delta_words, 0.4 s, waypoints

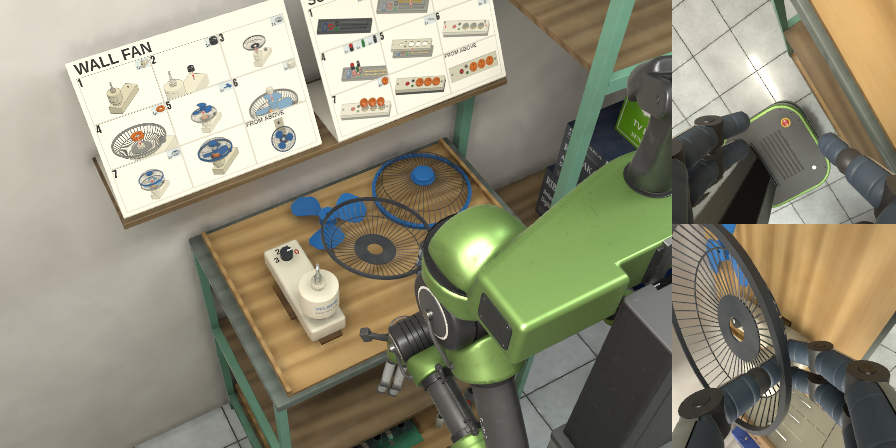R 159 1305 981, -62 72 31, 50 67 -54, 0, tips 0 -4 144, 12 7 146, -12 6 146. L 88 1435 805, -20 98 -7, 17 10 98, 51, tips 0 35 145, 12 -34 147, -12 -34 147. Base. Camera 2354, -1 77 64, 100 1 0

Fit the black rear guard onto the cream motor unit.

R left 104 up 69 near 50 tipaway 7 ccw 15 tipright 7t500530479i500473484m500474484 L left 1 open 1t500500501i500500500m500500500 B500500500
